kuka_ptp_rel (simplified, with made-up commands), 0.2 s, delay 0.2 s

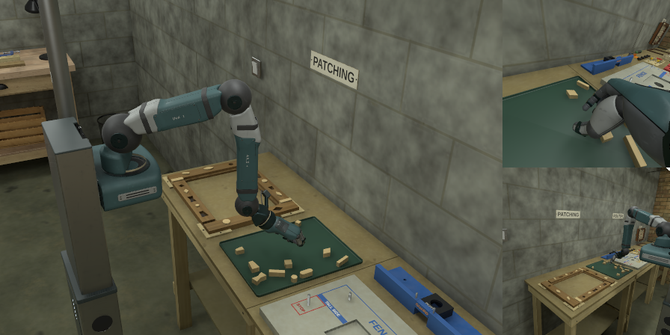R joints 26 65 115 -47 46, 545 -193 67, 46 26 -85, 49 -87 -1, 17, tips 15 25 125, 15 69 126, 6 43 74. Torso joints 862. Base. Camera -255 -1377 1073, 42 78 -46, 88 -47 0

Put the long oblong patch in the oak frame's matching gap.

PTP_REL {A1 5.17, A2 3.03, A3 -0.07, A4 -6.82, A5 5.96}
GRIP(16.3)
